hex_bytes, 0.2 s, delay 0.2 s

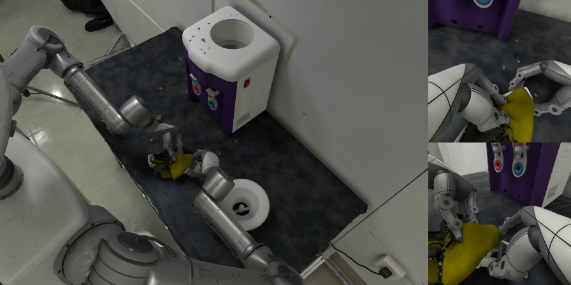R -64 1059 547, -54 82 18, 31 0 95, 40, tips 14 21 134, 25 79 136, 7 76 135, -11 72 131. L -121 1031 573, 27 69 -67, -50 -49 -71, 5, tips 15 -32 135, 26 -52 135, 9 -55 137, -11 -43 127. Base. Camera 1088, 1 85 52, 100 -1 0

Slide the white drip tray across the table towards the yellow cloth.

8077FD801800800800C168008008008008008008008008008008008006F689279B800800800FFF800800800800800800800800800800800800800800800
